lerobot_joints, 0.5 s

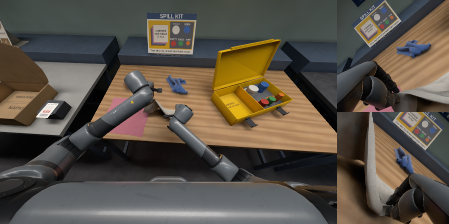R joints 8 14 -42 102 -14 -73 52, 524 -62 37, 2 0 -100, 100 -6 2, 0, tips 17 35 124, 24 51 125, 6 52 124, -14 43 56. L joints 28 35 -40 116 18 -86 52, 564 102 178, 0 0 -100, -100 5 0, 0, tips 17 -37 124, 24 -52 125, 6 -51 125, -14 -43 56. Torso joints 717. Base. Head 0 55. Camera 122 0 660, 57 0 -82, 0 -100 0
{"right_j1.pos": 8.1, "right_j2.pos": 14.0, "right_j3.pos": -41.8, "right_j4.pos": 101.8, "right_j5.pos": -13.8, "right_j6.pos": -73.0, "right_j7.pos": 51.7, "right_grip.pos": 0, "right_thumb_x.pos": 16.7, "right_thumb_y.pos": 34.9, "right_thumb_z.pos": 124.4, "right_index_x.pos": 23.8, "right_index_y.pos": 50.7, "right_index_z.pos": 125.0, "right_middle_x.pos": 5.6, "right_middle_y.pos": 51.7, "right_middle_z.pos": 124.4, "right_ring_x.pos": -13.5, "right_ring_y.pos": 42.6, "right_ring_z.pos": 56.3, "left_j1.pos": 28.2, "left_j2.pos": 35.2, "left_j3.pos": -40.2, "left_j4.pos": 116.5, "left_j5.pos": 17.8, "left_j6.pos": -86.4, "left_j7.pos": 52.4, "left_grip.pos": 0, "left_thumb_x.pos": 16.6, "left_thumb_y.pos": -37.2, "left_thumb_z.pos": 124.4, "left_index_x.pos": 23.9, "left_index_y.pos": -52.2, "left_index_z.pos": 125.0, "left_middle_x.pos": 5.6, "left_middle_y.pos": -51.4, "left_middle_z.pos": 125.5, "left_ring_x.pos": -13.6, "left_ring_y.pos": -43.2, "left_ring_z.pos": 56.4, "t1.pos": 716.6, "forward.pos": 0.0, "left.pos": 0.0, "turn_left.pos": 0.0, "pan.pos": 0.1, "tilt.pos": 55.1}

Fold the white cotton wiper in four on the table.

{"right_j1.pos": 8.7, "right_j2.pos": 14.7, "right_j3.pos": -39.8, "right_j4.pos": 105.9, "right_j5.pos": -11.7, "right_j6.pos": -76.7, "right_j7.pos": 49.0, "right_grip.pos": 0, "right_thumb_x.pos": 18.7, "right_thumb_y.pos": 54.4, "right_thumb_z.pos": 117.6, "right_index_x.pos": 22.8, "right_index_y.pos": 40.4, "right_index_z.pos": 121.1, "right_middle_x.pos": 5.6, "right_middle_y.pos": 44.1, "right_middle_z.pos": 120.3, "right_ring_x.pos": -13.4, "right_ring_y.pos": 42.6, "right_ring_z.pos": 56.2, "left_j1.pos": 28.2, "left_j2.pos": 35.2, "left_j3.pos": -40.2, "left_j4.pos": 116.5, "left_j5.pos": 17.8, "left_j6.pos": -86.4, "left_j7.pos": 52.4, "left_grip.pos": 0, "left_thumb_x.pos": 19.0, "left_thumb_y.pos": -56.6, "left_thumb_z.pos": 117.5, "left_index_x.pos": 22.9, "left_index_y.pos": -42.7, "left_index_z.pos": 121.1, "left_middle_x.pos": 5.6, "left_middle_y.pos": -43.1, "left_middle_z.pos": 120.0, "left_ring_x.pos": -13.4, "left_ring_y.pos": -43.3, "left_ring_z.pos": 56.4, "t1.pos": 716.6, "forward.pos": 0.2, "left.pos": 0.0, "turn_left.pos": 0.0, "pan.pos": 0.1, "tilt.pos": 55.1}
